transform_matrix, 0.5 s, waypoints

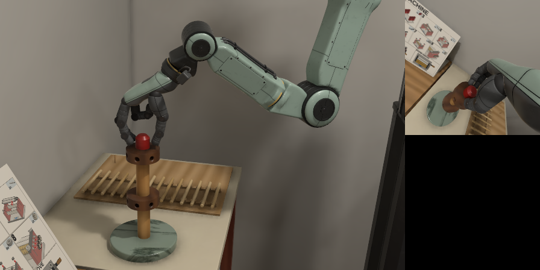R 551 201 291, -1 -1 -100, 100 0 -1, 40, tips 19 27 148, 30 85 150, 8 86 150, -14 50 76. Camera 246 1213 712, 15 -92 -36, -98 -17 3
matrix: 0.000 1.000 -0.007 0.551 1.000 0.000 -0.008 0.201 -0.008 -0.007 -1.000 0.291; gripper: 0.040; thumb: 0.019 0.027 0.148; index: 0.030 0.085 0.150; middle: 0.008 0.086 0.150; ring: -0.014 0.050 0.076

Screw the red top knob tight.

matrix: -0.678 0.735 -0.004 0.552 0.735 0.678 -0.004 0.201 0.000 -0.005 -1.000 0.291; index: 0.031 0.086 0.150; middle: 0.008 0.087 0.150; ring: -0.014 0.049 0.078
